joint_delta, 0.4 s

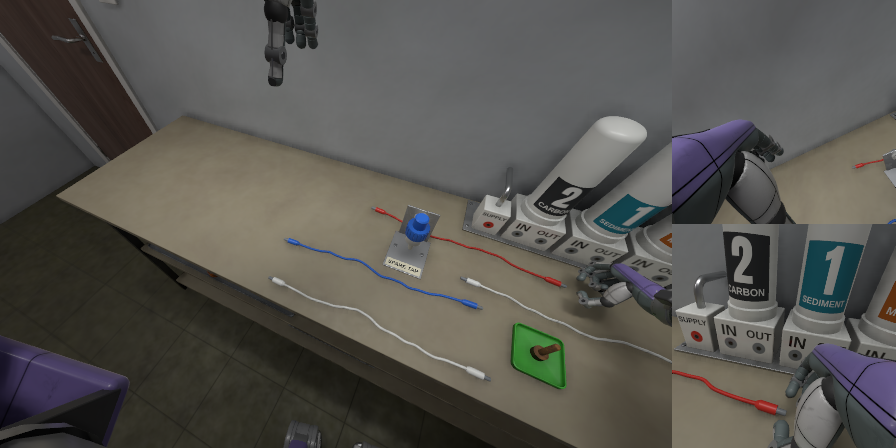R joints 28 47 0 66 77 -47 -6, 498 -454 42, 12 44 -89, 96 -28 0, 17, tips 17 24 106, 17 68 107, 6 44 74, -10 40 66. L joints 133 51 -81 116 82 -93 65, 460 152 472, 0 0 -100, -100 0 0, 96, tips 15 12 123, 21 -106 124, 4 -106 125, -13 -107 122. Torso joints 485. Base. Head 14 52. Camera 130 18 589, 60 15 -79, 24 -97 0

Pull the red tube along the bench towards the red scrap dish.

R515488489487491506498503t500499500i500503500m500500500r500500500 B500500500 E500499
